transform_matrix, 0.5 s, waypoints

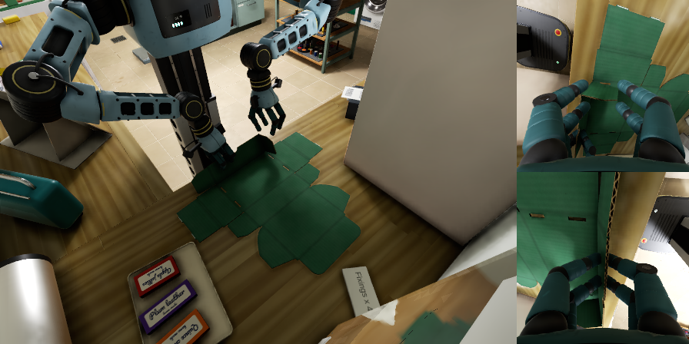R 368 -113 45, 22 19 -96, -97 -8 -24, 0, tips 19 -7 127, 19 5 127, -19 5 127, -19 -7 127. L 380 60 103, 19 0 -98, 95 23 19, 38, tips 19 27 131, 19 -27 131, -19 -27 131, -19 28 132. Base. Camera 902 -349 656, -54 36 -76, 62 78 -6
right matrix: 0.125 -0.967 0.223 0.368 -0.978 -0.082 0.192 -0.113 -0.168 -0.242 -0.956 0.045; gripper: 0.000; thumb: 0.019 -0.007 0.127; index: 0.019 0.005 0.127; middle: -0.019 0.005 0.127; ring: -0.019 -0.007 0.127
left matrix: -0.228 0.954 0.194 0.380 0.972 0.233 -0.001 0.060 -0.046 0.188 -0.981 0.103; gripper: 0.038; thumb: 0.019 0.027 0.131; index: 0.019 -0.027 0.131; middle: -0.019 -0.027 0.131; ring: -0.019 0.028 0.132
base: 0.000 0.000 0.000

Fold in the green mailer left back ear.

right matrix: 0.127 -0.968 0.217 0.368 -0.977 -0.085 0.194 -0.111 -0.169 -0.236 -0.957 0.042; thumb: 0.019 0.012 0.117; index: 0.019 -0.027 0.102; middle: -0.019 -0.026 0.102; ring: -0.019 0.026 0.100
left matrix: -0.585 0.804 0.109 0.441 0.799 0.594 -0.092 0.087 -0.139 0.033 -0.990 0.101; gripper: 0.041; thumb: 0.019 0.028 0.131; index: 0.019 -0.029 0.131; middle: -0.019 -0.028 0.131; ring: -0.019 0.029 0.132
